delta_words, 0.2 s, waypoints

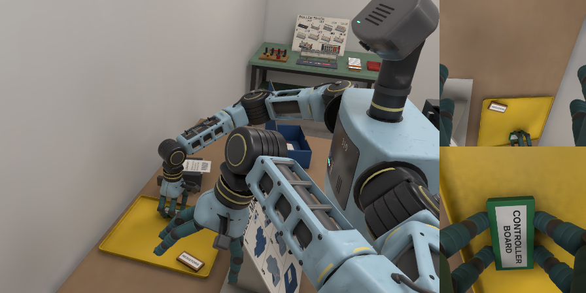R -119 777 941, 0 100 0, -37 0 -93, 34, tips 19 -26 130, 19 24 131, -19 26 131, -19 -24 131. L -16 465 455, -35 94 3, -93 -35 8, 112, tips 18 66 131, 19 -65 131, -19 -66 131, -19 66 131. Base. Camera 795, 2 49 87, 100 -4 0

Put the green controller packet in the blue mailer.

R left 1 up 34 tipaway 0 close 15t500513497i500478492m500477492r500522492 L left 1 tipaway 0t500500500i500500500m500500500r500500500 B500500500
